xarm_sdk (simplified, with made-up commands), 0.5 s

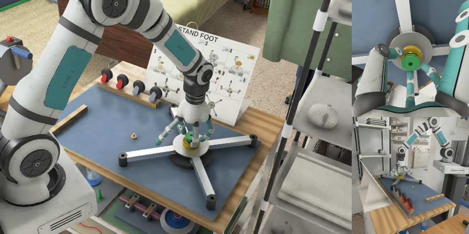R 571 42 96, 1 0 -100, 12 -99 0, 50, tips 0 -33 146, 112 -36 129, 20 27 146, -19 27 146, -112 -36 129. Base. Camera -55 -645 908, 49 61 -62, 80 -60 5
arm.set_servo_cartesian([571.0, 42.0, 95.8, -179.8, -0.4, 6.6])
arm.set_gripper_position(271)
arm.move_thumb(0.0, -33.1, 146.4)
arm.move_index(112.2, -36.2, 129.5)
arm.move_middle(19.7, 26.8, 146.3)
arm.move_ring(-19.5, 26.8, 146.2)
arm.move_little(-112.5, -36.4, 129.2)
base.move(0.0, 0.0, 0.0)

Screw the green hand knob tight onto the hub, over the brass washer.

arm.set_servo_cartesian([571.2, 41.8, 95.8, -179.9, -0.2, 19.2])
arm.set_gripper_position(125)
arm.move_thumb(0.0, -15.6, 141.1)
arm.move_index(106.2, -34.2, 134.6)
arm.move_middle(10.1, 13.9, 142.1)
arm.move_ring(-10.1, 13.6, 141.9)
arm.move_little(-106.5, -34.4, 134.2)
base.move(-0.1, 0.0, 0.0)
